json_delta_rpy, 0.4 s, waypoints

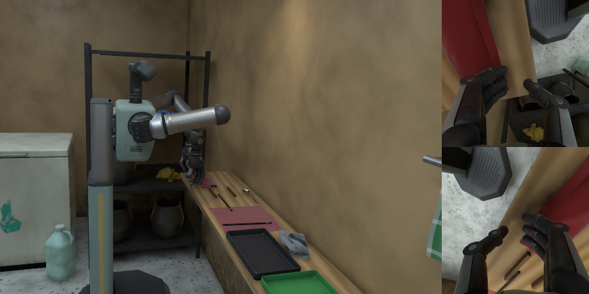R 371 -4 32, 0 0 -100, 82 58 0, 24, tips 0 -22 145, 23 20 147, 0 20 147, -23 19 146. L 385 204 34, 1 -1 -100, -95 32 -1, 28, tips 0 23 145, 23 -22 147, 0 -22 147, -23 -22 146. Base. Camera -91 -1903 691, 29 93 -23, 96 -29 6

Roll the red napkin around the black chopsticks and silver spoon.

{"right": {"position": {"x": 6.2, "y": -2.4, "z": 23.8}, "rotation": {"roll": -0.1, "pitch": 0.1, "yaw": 11.6}, "grip": 0.24, "thumb": {"thumb_x": 0.0, "thumb_y": -4.0, "thumb_z": 0.1}, "index": {"index_x": 0.0, "index_y": 2.7, "index_z": -0.9}, "middle": {"middle_x": 0.0, "middle_y": 4.4, "middle_z": 0.0}, "ring": {"ring_x": 0.0, "ring_y": 4.6, "ring_z": 0.3}}, "left": {"position": {"x": 3.8, "y": 1.6, "z": 23.1}, "rotation": {"roll": -0.2, "pitch": 0.2, "yaw": -14.4}, "grip": 0.28, "thumb": {"thumb_x": 0.0, "thumb_y": 3.3, "thumb_z": 0.1}, "index": {"index_x": 0.0, "index_y": -3.0, "index_z": 0.1}, "middle": {"middle_x": 0.0, "middle_y": -3.0, "middle_z": 0.1}, "ring": {"ring_x": 0.0, "ring_y": -3.0, "ring_z": 0.1}}, "base": {"forward": 0.1, "left": 0.0, "turn_left": 0.0}}
